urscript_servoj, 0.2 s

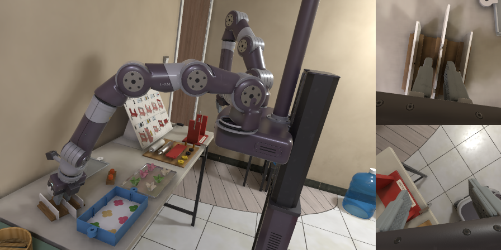R joints 36 32 6 146 68 -28 -173, 208 -416 232, -16 -42 -89, -94 35 0, 94. L joints 32 80 5 69 67 19 69, 547 413 36, 41 -11 -91, -26 -96 -1, 22. Torso joints 860. Base. Camera -31 905 575, 31 -89 -32, -92 -37 13
servoj([0.6365, 0.5512, 0.0965, 2.5524, 1.1861, -0.4859, -3.0272]) # right
rq_move(0) # right
servoj([0.5609, 1.4010, 0.0841, 1.2117, 1.1767, 0.3386, 1.2074]) # left
rq_move(195) # left
set_torso([0.860])
set_base([0.000, 0.000, 0.0000])

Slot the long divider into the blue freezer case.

servoj([0.5597, 1.3914, 0.0990, 1.2124, 1.2064, 0.3301, 1.1754]) # left
rq_move(255) # left
